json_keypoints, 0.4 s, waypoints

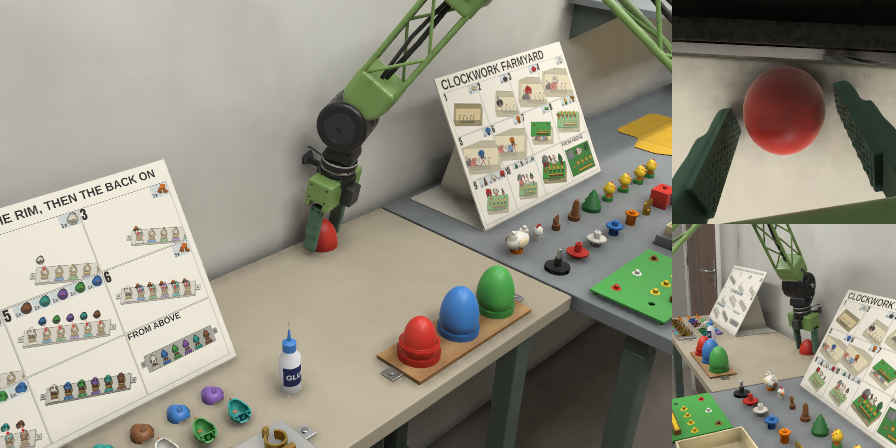R 933 -146 16, 20 -6 -98, -29 -96 0, 72. Base. Camera 636 1064 699, 19 -86 -47, -97 -22 1
{"arm": {"points": [908.6, -139.3, 133.2, 946.1, -102.5, 16.0, 919.5, -190.3, 15.8]}, "base": [0.0, 0.0, 0.000]}

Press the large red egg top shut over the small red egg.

{"arm": {"points": [908.3, -139.5, 128.9, 945.9, -102.7, 11.7, 919.4, -190.5, 11.5]}, "base": [0.1, 0.1, 0.000]}
